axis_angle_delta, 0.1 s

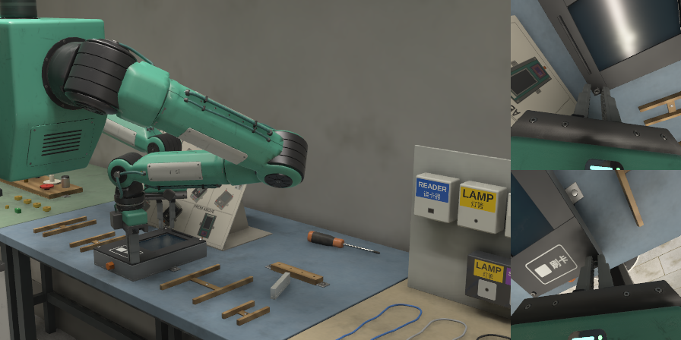R 264 -60 57, 2 -1 -100, -35 -94 0, 8. L 475 80 57, 0 1 -100, -80 60 0, 18. Base. Camera -654 -1344 638, 70 68 -23, 70 -72 0

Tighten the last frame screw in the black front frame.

right position: -0.3 0.0 0.0; rotation: 0.03 0.02 -1.00 31.0; gripper: 0.0
left position: 0.0 0.1 0.0; rotation: 0.00 0.00 1.00 30.5
base: 0.0 0.0 0.0
